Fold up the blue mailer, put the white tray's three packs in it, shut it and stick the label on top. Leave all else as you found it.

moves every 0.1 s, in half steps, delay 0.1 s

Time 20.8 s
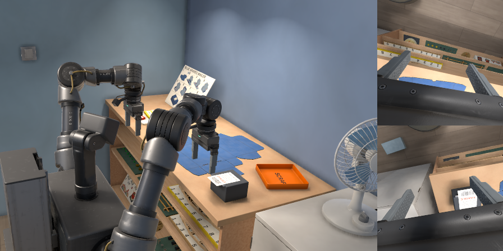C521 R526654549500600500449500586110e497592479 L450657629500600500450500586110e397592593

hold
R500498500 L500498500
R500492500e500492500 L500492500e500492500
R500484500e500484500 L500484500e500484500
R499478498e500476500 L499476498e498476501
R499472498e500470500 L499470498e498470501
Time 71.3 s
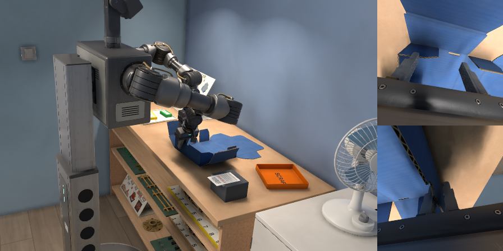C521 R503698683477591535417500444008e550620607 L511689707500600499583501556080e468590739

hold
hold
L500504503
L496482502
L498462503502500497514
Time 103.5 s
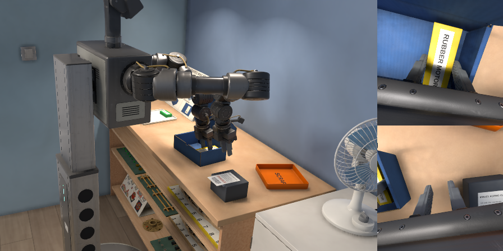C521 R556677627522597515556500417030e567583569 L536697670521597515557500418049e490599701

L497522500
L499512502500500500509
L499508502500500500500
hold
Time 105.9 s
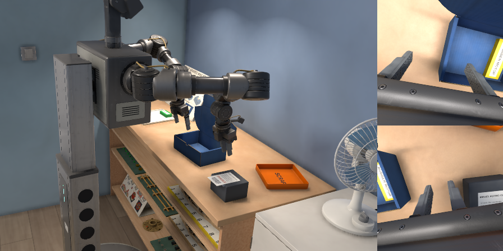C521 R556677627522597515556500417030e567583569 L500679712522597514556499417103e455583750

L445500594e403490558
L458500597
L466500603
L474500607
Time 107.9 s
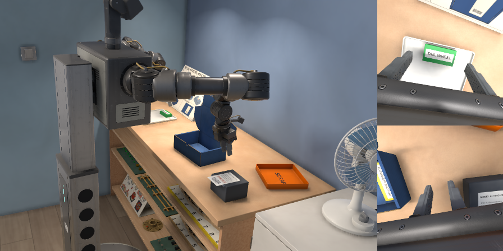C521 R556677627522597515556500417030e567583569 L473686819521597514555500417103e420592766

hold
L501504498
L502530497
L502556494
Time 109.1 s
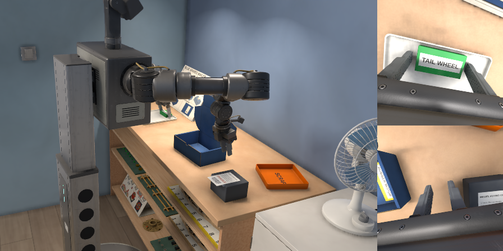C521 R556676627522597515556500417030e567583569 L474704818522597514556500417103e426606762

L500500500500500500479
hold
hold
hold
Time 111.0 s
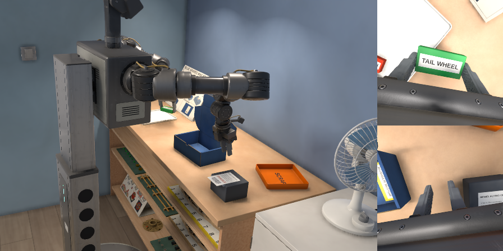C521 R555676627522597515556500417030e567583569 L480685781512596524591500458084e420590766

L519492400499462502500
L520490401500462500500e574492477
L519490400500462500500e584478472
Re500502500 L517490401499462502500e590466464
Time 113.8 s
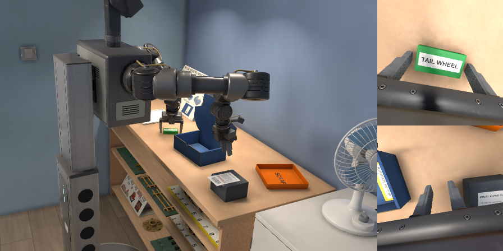C521 R556677626522597515556500417030e567583569 L486705746498597526600500508103e450597753

hold
hold
hold
hold
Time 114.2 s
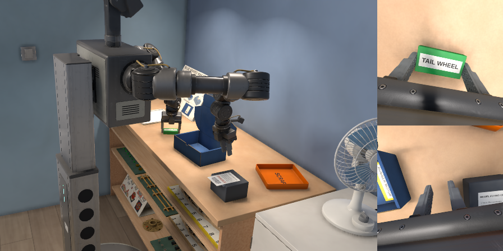C521 R556677627522597515556500417030e567583569 L486705747498597526600500508083e450597753

hold
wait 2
L501452496500494500500
L503408487500488500500
L508404461500484500500
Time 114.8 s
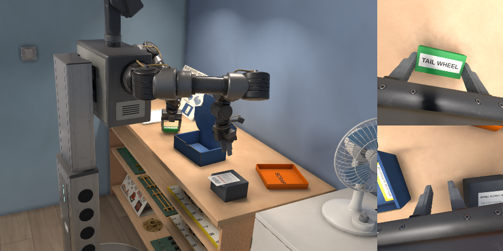C521 R556677627522597515556500417030e567583569 L486696746497597525599500513083e449591754

L513422429500480500500e543452475
L524442409500478500500e566452453
L532456403502476501500e581454437
L541468400502476501500e585462422
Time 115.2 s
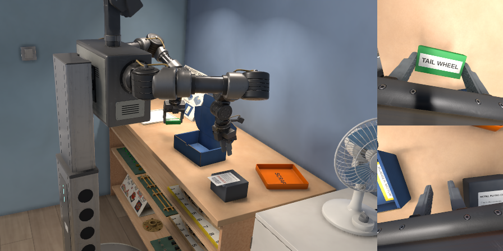C521 R555676627522597515556500417030e567583569 L490683731494597525597499526083e457583749

L552480403500478500500e580474418
L560490409499478502500e574490413
L568494411500478500500e572490407
L567502413500478500500e565498403
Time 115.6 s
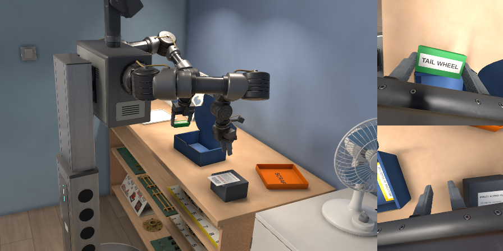C521 R555677627522597515556500417030e567583569 L503680708488596524590500544083e478577726

L571498414498478499500
L571500411498482499500
L567504416500488500500
L556534432
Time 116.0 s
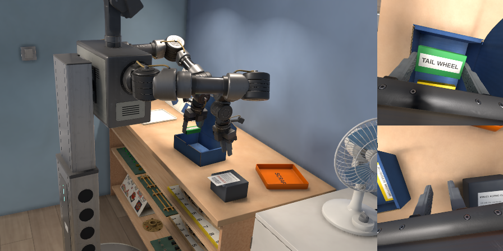C521 R556677627522597515556500417030e567583569 L517680691486597522583500555083e487579711

L543564452
L525590479
L511600499
L502578507
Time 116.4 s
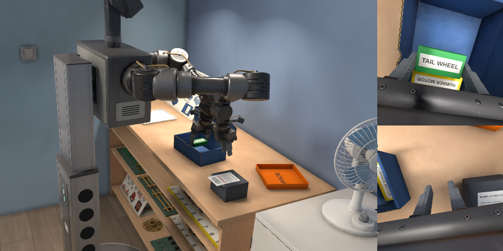C521 R556677626522597515556500417030e567583569 L525695682484596522582501557083e493591694

L499544504
L499522502
L500512500501500498510
L499506502
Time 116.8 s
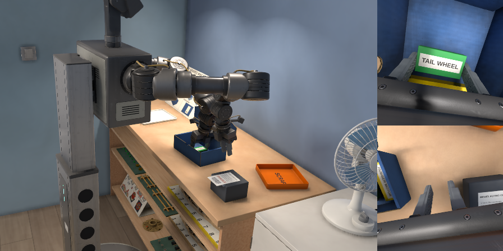C521 R556676627522597515556500417030e567583569 L525704683485596522583500556083e492601691

L499502502
hold
hold
hold
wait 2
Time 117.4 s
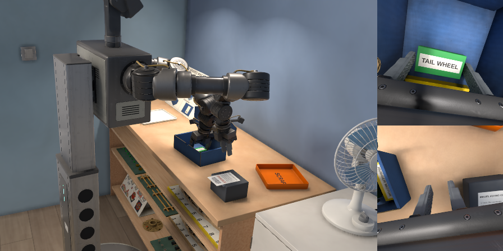C521 R556677627522597515556500417030e567583569 L525704683485596522583500556093e492601691

hold
hold
L499500502
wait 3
L497456500
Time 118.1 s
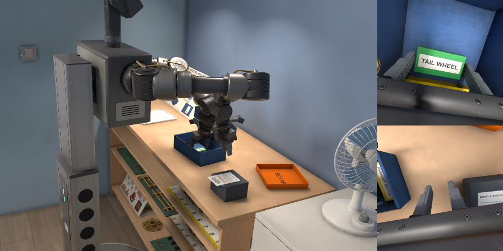C521 R556677627522597515556500417030e567583569 L525704683485596522583500556093e492601691

L497410500
L497392500
L489398507
L470430535e485426554
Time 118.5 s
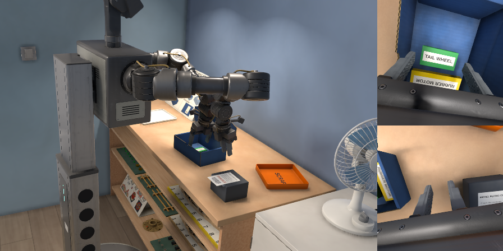C521 R556677627522597515556500417030e567583569 L525689683486596522583499556093e492590696

L447462563499500502500e474436571
L435486578499504502500e463458588
L431496583499508502495e457474589
L430500582499518502500
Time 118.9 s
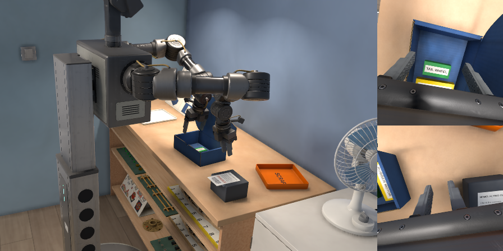C521 R556677626522597515556500417030e567583569 L515679694486597522583499555093e487577711

L432500579500528500500
L432500579500534500500
L432500582500534500500
L435500581499534502500
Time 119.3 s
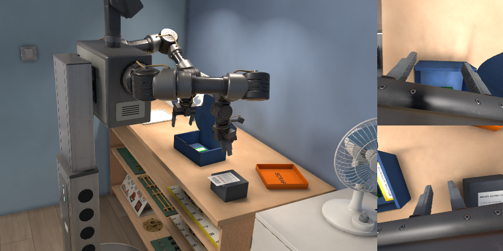C521 R556677626522597515556500417030e567583569 L498679714491597524594499535088e472572734

L434500580500532503500e425506578
L435500581500532500500e415508578
L434500583500534500500e397514581
L434500583500534500500e390514574
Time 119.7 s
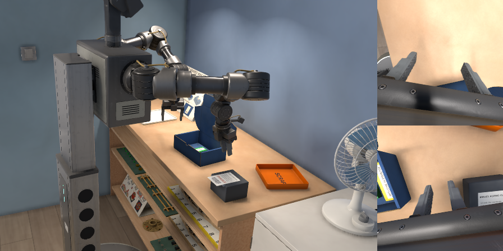C521 R556677627522597515556500417030e567583569 L484679732497597526599500511088e453573751

L434500580500534500500e380518568
L435498581500534500500e374522558
L435500581500532500500e366528549
L438500581500532500500e366524536
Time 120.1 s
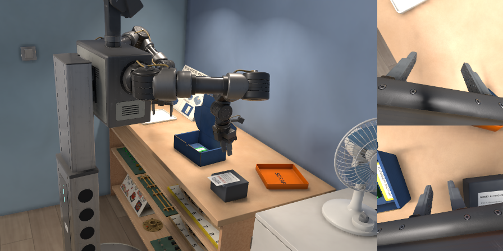C521 R556676627522597515556500417030e567583569 L472679748503597525599500488088e432576762

L435500581500534500500e365522525
L435500581501534498500e362528515
L435500581501534498500
L435500581500534500500
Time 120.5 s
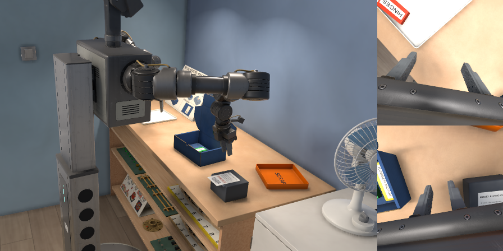C521 R556677627522597515556500417030e567583569 L456679768510597524592500462088e395583768

L437498583502534501500
L438504581502534501500
L439512579500534500500
L439528577500530500500
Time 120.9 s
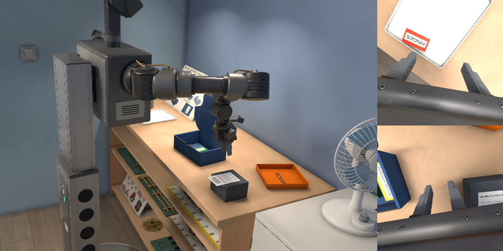C521 R555676627522597515556500417030e567583569 L444679783514597521582500443088e380584766

L446540567501524498500
L468528541501514498500
L489508514
L500498500502502501500
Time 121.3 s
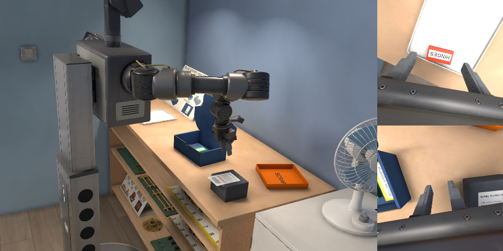C521 R555676627522597515556500417030e567583569 L433686797519597518571499429088e371587763

hold
hold
hold
hold
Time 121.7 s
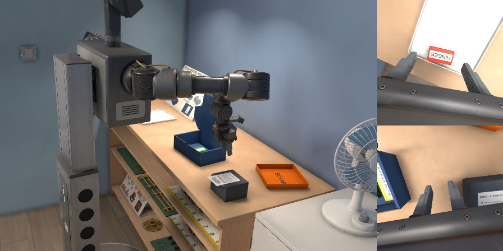C521 R556677627522597515556500417030e567583569 L433686797518597518570500429088e371587763

L502530497
L505558494
L504570495
L501568498
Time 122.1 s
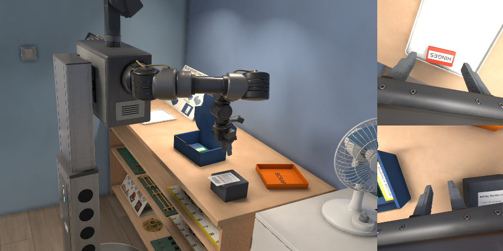C521 R555676626522597515556500417030e567583569 L433692796518597518570500429088e374589764

L501550498
L501528498
L500514500
L498508499
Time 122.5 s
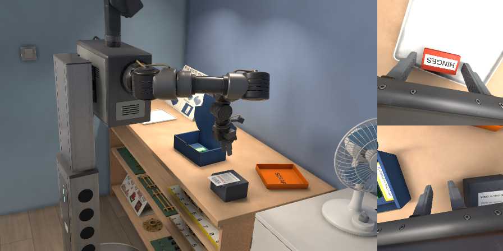C521 R556676627522597515556500417030e567583569 L434703796518597518570500429088e379593765

hold
hold
L500500500500500500478
hold
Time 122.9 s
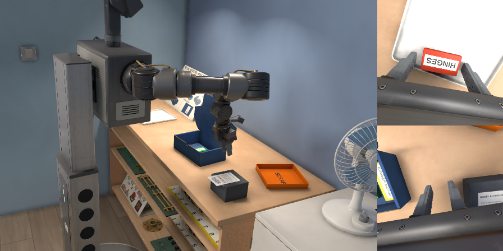C521 R556676627522597515556500417030e567583569 L434704796518597518570500429088e380594765

hold
hold
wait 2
L500500500500500500497
hold
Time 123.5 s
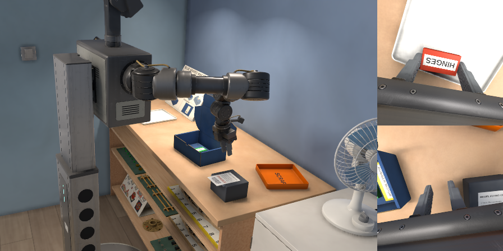C521 R556676627522597515556500417030e567583569 L434704796518597518570500429068e380594765

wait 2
L502454497500494500500
L509414489500488500500
L525420466500476500500
L545444441500466500500
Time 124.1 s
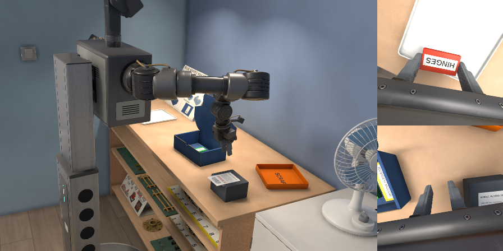C521 R555676627522597515556500417030e567583569 L435693795517597520575500434068e376591765

L559470427500462500500
L565484422500462500500
L565490419499462502500
L562490419499462502500
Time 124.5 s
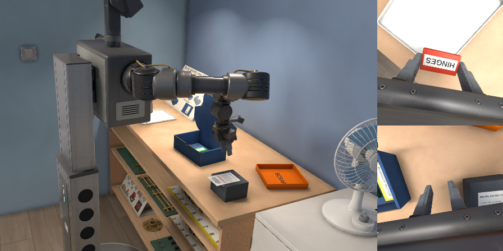C521 R556677627522597515556500417030e567583569 L448687779512596524590500457068e384589766

L563490417500460500500
L563488417500460500500e619498498
L565488419500460500500e630490488
L565490419500462500500e636474480
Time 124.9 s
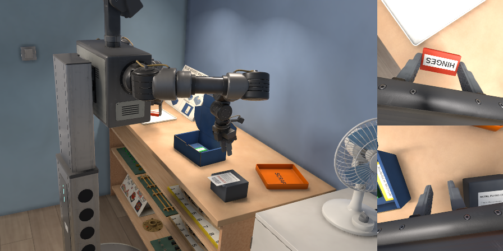C521 R555676627522597515556500417030e567583569 L461685761504597526599500484068e408589768

Re500502500 L565490419500462500500e640462466
L562488419500460500500e634468454
L562488419500460500500e622470446
L562490419499460502500e616476439
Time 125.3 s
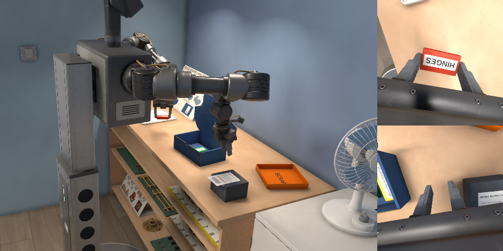C521 R556677626522597515556500417030e567584568 L477682741496596526599500517068e444582757

L564490420498462499500e607472430
L563494417498462499500e595482430
L564492420500462500500e585486425
L566492420500462500500e581488421
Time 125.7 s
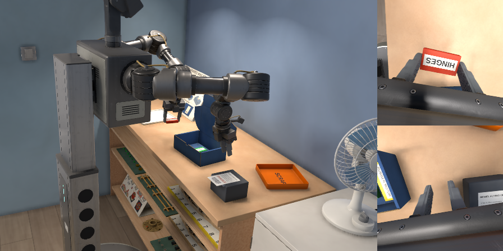C521 R556677627522597515556500417030e567584568 L489680726490597524591500541068e460578746

L566496420500474500500e570500425
L570498418498486499500
L570502418498494499500
L568506421500498500500
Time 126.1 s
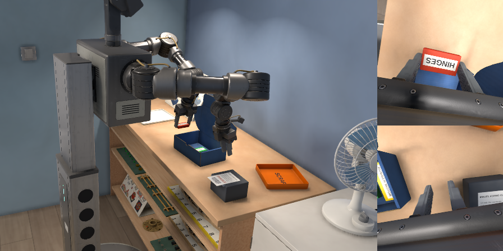C521 R556677627522597515556500417030e567583568 L504680708486597521583500556068e477578729

L558532434
L545564454
L525592479
L510600497
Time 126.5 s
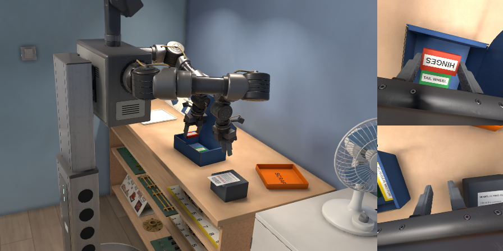C521 R556677626522597515556500417030e567583568 L516689695485596521582500557068e487586712

L502578507
L501544506
L499522502
L498510499501500498510
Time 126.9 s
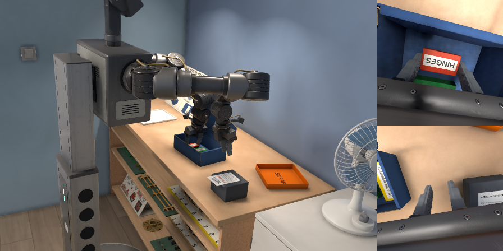C521 R556676627522597515556500417030e567583568 L517703695485597521582500557068e488599707

hold
L499502502
hold
hold
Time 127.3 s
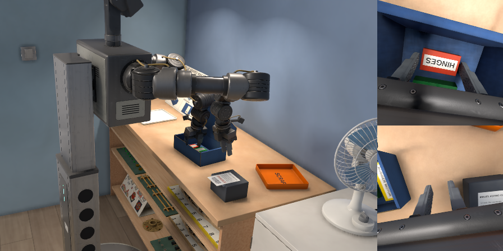C521 R556677627522597515556500417030e567583568 L517704695486597522582500557078e487600707

hold
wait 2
L500452500
L498408499498500499500
L497398500489500494500e486414553
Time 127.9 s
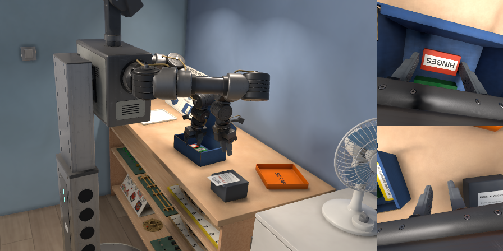C521 R556677627522597515556500417030e567583568 L516701695486597522582500557078e487597708

L494412501482500488500
L489430514474500484500
R497498508 L482446532469500481482
R486504530 L474464546468500479500
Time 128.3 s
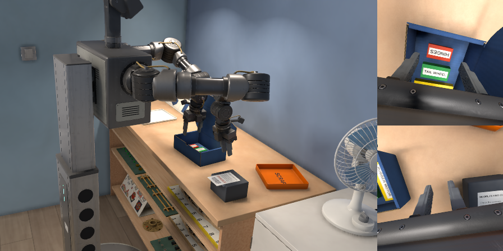C521 R556676626522597515556500417030e567584568 L515682696494599510583499556078e480582724

R476506553 L468476553466500478500
R469508565 L465484559466500478500
R469506565 L465486559468500479500
R469508562 L467486558468500479500e375516577
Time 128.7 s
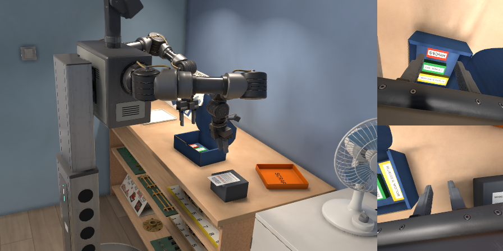C521 R550678638521597515556500417030e565585584 L508675709512598483583500556060e450582754

R469508562 L468484556467498477500e370520563
R469508562 L468484556467498477500e375522551
R470510560 L467486558468500479500e389522537
R480528548 L477484561468500479500e406528525
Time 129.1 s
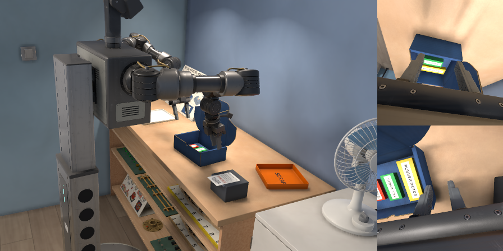C521 R544680651522597515556500417030e560587599 L501672721528588461582500557060e424586765

R491548531 L488484560468500479500e426526513
R500562516 L511482557469500478500
R503564505500500500477 L531484551469500478500
R506542499 L548486543469500478500
